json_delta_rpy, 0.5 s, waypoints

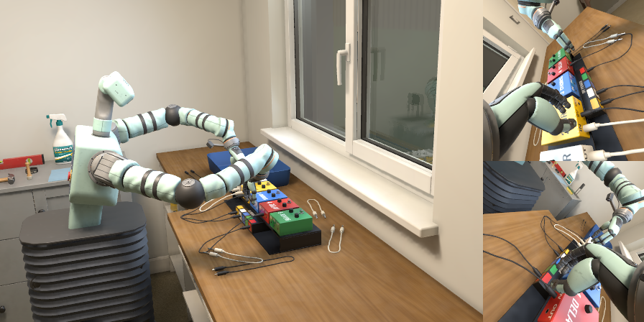R 559 -279 143, 0 0 -100, -14 99 0, 20, tips 13 23 104, 20 56 106, 5 55 105. L 589 -39 156, -1 0 -100, -39 92 1, 19, tips 12 -23 104, 20 -55 105, 6 -55 105. Base. Camera 51 -1932 804, 27 92 -29, 95 -29 -5

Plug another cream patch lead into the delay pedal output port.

{"right": {"position": {"x": -2.9, "y": -1.2, "z": 13.3}, "rotation": {"roll": 0.1, "pitch": 0.3, "yaw": 0.0}, "thumb": {"thumb_x": -0.2, "thumb_y": 0.4, "thumb_z": 0.3}, "index": {"index_x": 0.8, "index_y": -0.4, "index_z": -0.2}, "middle": {"middle_x": 0.0, "middle_y": 0.5, "middle_z": 0.2}}, "left": {"position": {"x": 0.1, "y": -0.8, "z": 1.2}, "rotation": {"roll": 0.1, "pitch": -0.2, "yaw": 0.0}, "thumb": {"thumb_x": 0.6, "thumb_y": -0.1, "thumb_z": 0.0}, "index": {"index_x": -0.3, "index_y": 0.2, "index_z": -0.1}, "middle": {"middle_x": 0.0, "middle_y": 0.2, "middle_z": -0.1}}, "base": {"forward": 0.1, "left": 0.0, "turn_left": 0.0}}
